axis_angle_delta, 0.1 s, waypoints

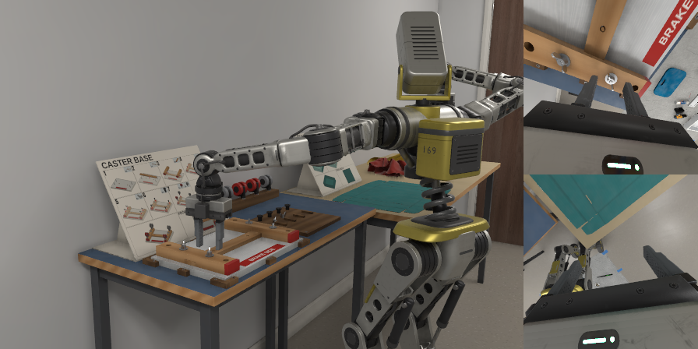R 292 -408 319, 0 0 -100, 0 -100 0, 110. L 127 682 80, 0 1 -100, -84 -54 -1, 46. Base. Camera -991 1247 506, 82 -53 -19, -54 -84 0

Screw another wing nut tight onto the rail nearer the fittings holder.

right position: 0.0 0.0 0.0
left position: 1.0 -1.4 1.9; rotation: -0.27 -0.08 0.96 0.4
base: 0.0 0.0 0.0
